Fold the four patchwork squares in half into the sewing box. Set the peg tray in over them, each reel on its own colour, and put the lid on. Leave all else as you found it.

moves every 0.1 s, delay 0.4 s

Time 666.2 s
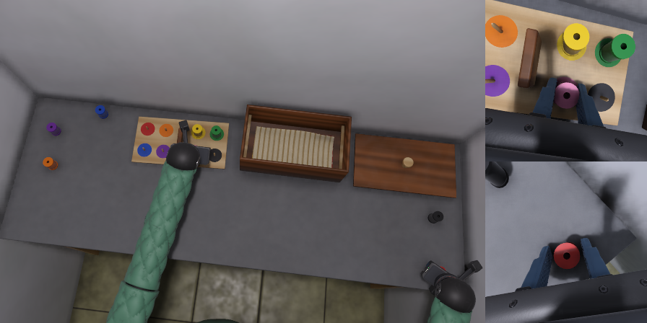C572 R644819270525591534580500440044e579766136 L465817361505590542599500488029e426774217

R499494499 L499496499
R499489499 L499494498
R499482499 L499492498
R499475499 L499490498
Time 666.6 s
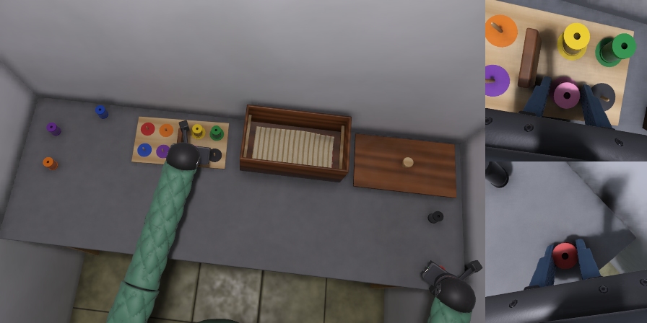C572 R644819270525591534580500440029e579766136 L465818361505591542599500488044e426774217

R498467500 L499486498
R491466503 L499483497
R479469507500498500500 L499481497
R466477512500495500500 L498480496
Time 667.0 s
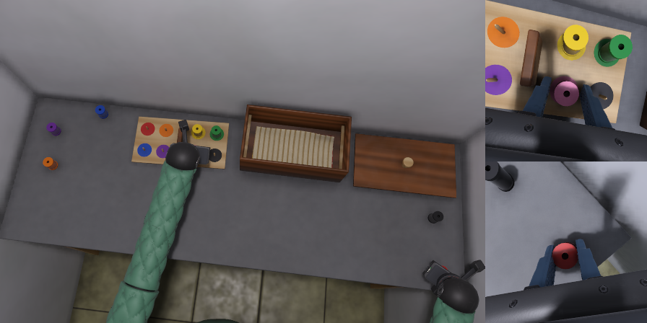C572 R644814270525591534580500440029e580766135 L465815361505591542599500488044e426774217

R456487516500494500500 L497478496
R450494518500493500500 L494478496
R449497518500493500500 L489480496
R448498517500493501500 L483483495500499500500
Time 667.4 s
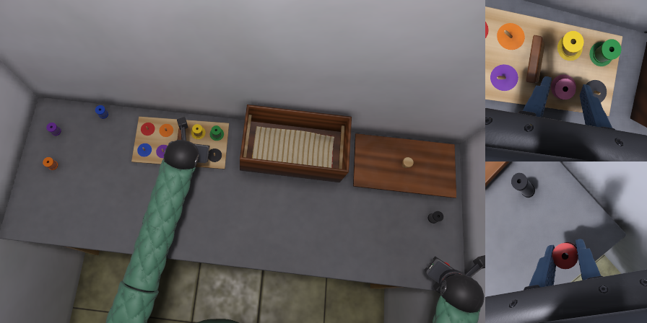C572 R638801272525591534581500442029e581765135 L465809360505590542599500488044e426774217

R448498518500494501500 L478489494500498500500
R448498519501493500500 L474493494500497500500
R448498518501493500500 L470496494500497500500
R448498517500493500500 L468497495500497500500
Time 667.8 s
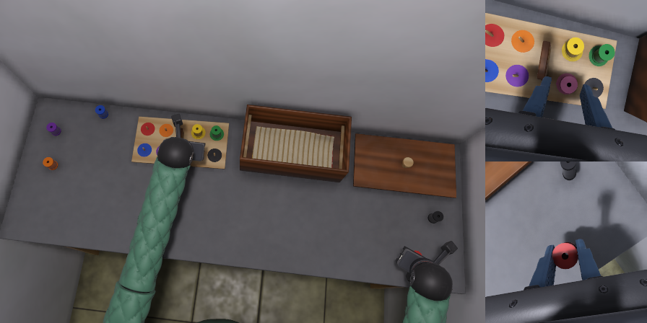C572 R618799280521591536587499450029e577768138 L461800359505590542599500489044e424774216

R448498518500493500500 L466498495500497500500
R449498518500493500500 L466499494500497500500
R448498518500494501500 L465499494500497500500
R447498518500493501500 L465499494500497500500
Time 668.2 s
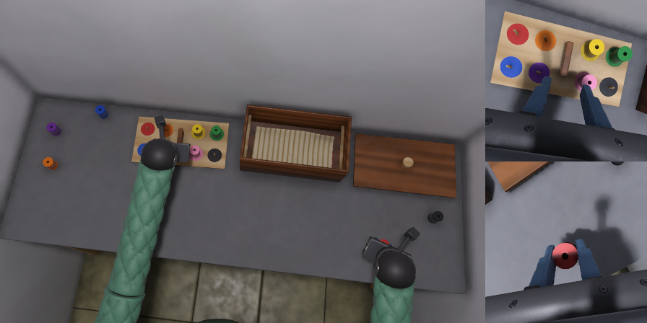C572 R596799288517591539591500459029e571771142 L450798356503591542600500493044e420775214

R448498518500493500500 L465498494500497500500
R448498518500493500500 L466498494500497500500
R448498518500493500500 L465499494500497500500
R448498518501493500500 L465499494500497500500
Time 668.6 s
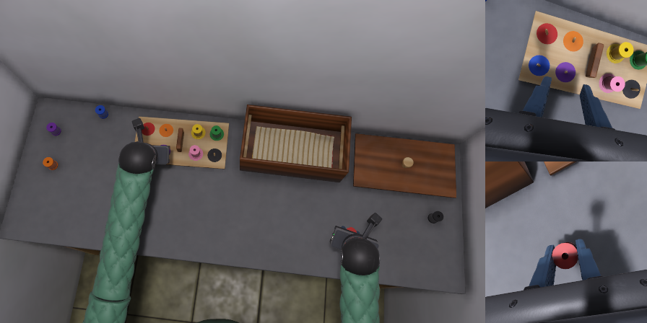C572 R574799296514591540595500468029e565774149 L436798354501591542600500497044e413776210

R448498518501494501500 L466498494500497500500
R448497518500494501500 L465498494500496500500
R447497518500493500500 L465498494500496500500
R448498517500493500500 L466499494500497500500
